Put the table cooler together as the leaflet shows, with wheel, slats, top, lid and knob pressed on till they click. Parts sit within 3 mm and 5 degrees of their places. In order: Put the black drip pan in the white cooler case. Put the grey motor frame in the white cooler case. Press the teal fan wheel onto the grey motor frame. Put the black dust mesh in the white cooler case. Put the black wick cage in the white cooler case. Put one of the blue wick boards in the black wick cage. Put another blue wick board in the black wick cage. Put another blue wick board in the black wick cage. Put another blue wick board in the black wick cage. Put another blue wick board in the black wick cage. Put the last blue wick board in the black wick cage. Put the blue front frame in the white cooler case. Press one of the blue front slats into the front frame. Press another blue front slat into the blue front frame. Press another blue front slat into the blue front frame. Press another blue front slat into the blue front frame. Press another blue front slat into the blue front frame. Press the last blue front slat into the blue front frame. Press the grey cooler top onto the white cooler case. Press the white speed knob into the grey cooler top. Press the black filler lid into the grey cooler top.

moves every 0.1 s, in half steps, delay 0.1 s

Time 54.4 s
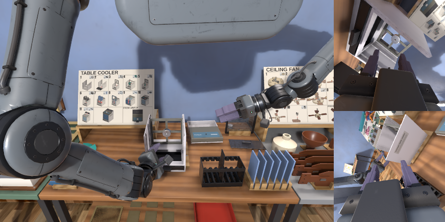C526 R548587413411543515544571555056e654494405 L486619401527527593466413535050e441531301

L399480485470508514500
L396484505472508516500
L396490521472508516500e408462512
L397496533470508514500
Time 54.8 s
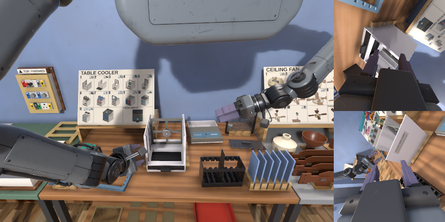C526 R548587413411543516544571555056e654494405 L464616398528550582479420556050e422519299

L400498544469510516500
L403502551469510516500
L406506557469508516500
L410508560466508517500
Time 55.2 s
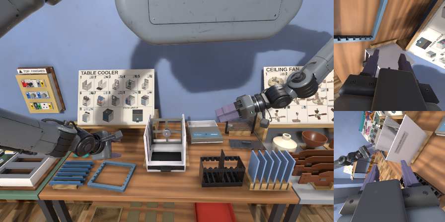C526 R548587413411543516544571555056e654494405 L442616408526571566492434575050e404517310

L413508562466510517500
L412508563469510516500
L411510565469508516500
L412514563466508517500
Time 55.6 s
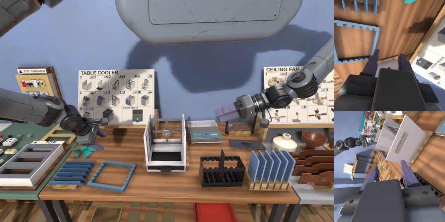C526 R548587413411543516544571555056e654494405 L422618422519587545505453588050e393519329

L412518563466508517500
L415524563466510517500
L419530560467510515500
L426540560469508516500
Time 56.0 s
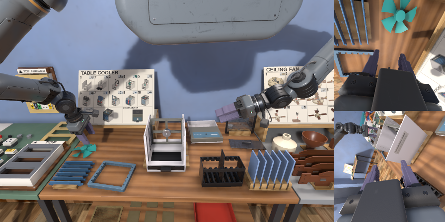C526 R548587413411543516544571555056e654494405 L403622435510597521515478596050e392526355

L433550555470508514500
L452550543477508511500
L474540527486506508500
L490530508
